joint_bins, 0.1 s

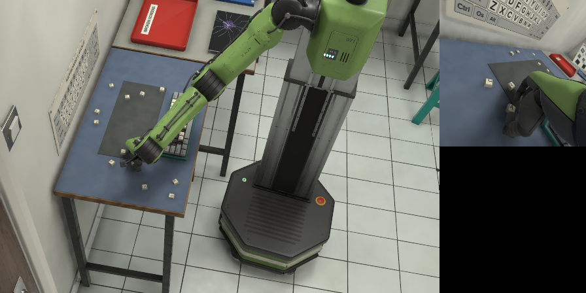R joints 21 33 49 -96 122, 366 -549 5, -1 -1 -100, -79 -62 1, 14, tips 18 26 107, 18 67 107, 6 43 74, -10 40 66. Torso joints 808. Base. Camera 1375 -138 1517, -61 -8 -79, -26 96 10

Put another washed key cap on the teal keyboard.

128 128 126 130 128 34 128 128 128 128 128 128 128 128 128 128 128 128 128 128 128 128
